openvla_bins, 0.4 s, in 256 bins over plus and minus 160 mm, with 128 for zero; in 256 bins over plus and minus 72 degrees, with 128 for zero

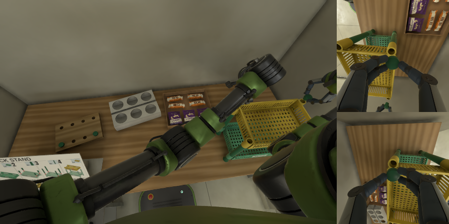R 645 -72 692, -3 38 92, 23 90 -37, 21, tips 0 -21 145, 12 18 146, -12 18 146. L 322 -63 673, 18 52 83, -8 -84 54, 20, tips 0 20 145, 12 -18 147, -12 -17 147. Base. Camera 931, 0 -51 -86

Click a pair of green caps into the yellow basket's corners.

128 128 128 128 128 128 11 128 128 128 128 128 128 128 128 128 130 134 136 127 128 129 12 128 128 128 128 128 128 128 128 128 128 128 128
